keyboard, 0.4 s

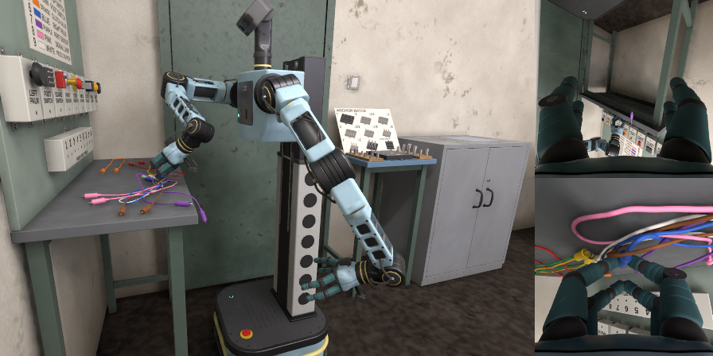R -369 233 1018, -72 66 20, -28 -1 -96, 8, tips 19 -12 129, 19 12 129, -19 5 127, -19 -5 127. L 151 497 804, -83 39 41, -39 12 -91, 112, tips 19 66 131, 19 -66 131, -19 -66 131, -19 66 131. Base. Camera 1101, 1 24 97, 100 -2 0

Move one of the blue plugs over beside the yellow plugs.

R> a10 f20 w3 q1 x8 thumb 0 -11 7 index 0 15 13 middle 0 15 12 ring 0 -15 12
